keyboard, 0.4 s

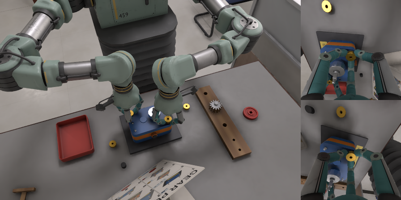R -104 672 437, 1 100 0, -7 0 100, 20, tips 0 -18 145, 16 9 145, -15 8 145. L 31 672 410, 0 100 0, 79 0 -61, 20, tips 0 18 145, 15 -9 145, -16 -8 145. Base. Camera 763, -4 80 59, 100 5 0

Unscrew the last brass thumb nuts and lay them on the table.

R> q29 x13 thumb 0 -18 9 index 22 12 15 middle -22 12 14 L> q29 x14 thumb 0 16 9 index 21 -12 15 middle -21 -11 15
